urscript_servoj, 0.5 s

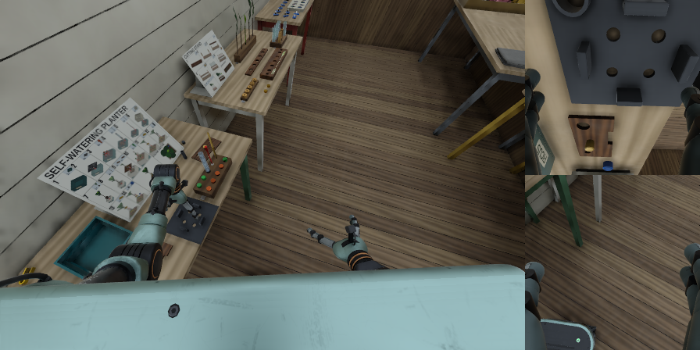R joints -57 12 137 0 -28 91, 305 -245 1040, 78 7 -63, 17 -98 10, 126, tips 0 -75 146, 12 74 147, -12 74 147. L joints 17 10 64 3 -95 64, 447 343 876, -23 9 -97, -37 -93 0, 126, tips 0 75 145, 12 -74 147, -12 -74 147. Torso joints 918. Base. Head -2 57. Camera 120 -3 1668, 54 -2 -84, -4 -100 0
servoj([-1.0024, 0.2157, 2.3937, -0.0037, -0.4922, 1.5894]) # right
rq_move(0) # right
set_thumb([0.000, -0.075, 0.146]) # right
set_index([0.012, 0.074, 0.147]) # right
set_middle([-0.012, 0.074, 0.147]) # right
servoj([0.3035, 0.1725, 1.1198, 0.0565, -1.6530, 1.1244]) # left
rq_move(0) # left
set_thumb([0.000, 0.075, 0.145]) # left
set_index([0.012, -0.074, 0.147]) # left
set_middle([-0.012, -0.074, 0.147]) # left
set_torso([0.918])
set_base([0.000, 0.000, 0.0000])
set_head([-0.0424, 1.0022])

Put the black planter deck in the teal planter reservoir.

servoj([-1.0027, 0.2124, 2.3943, -0.0021, -0.4926, 1.5846]) # right
servoj([0.3155, 0.1190, 1.1247, 0.0159, -1.6657, 1.1696]) # left
set_base([0.000, 0.000, -0.0001])
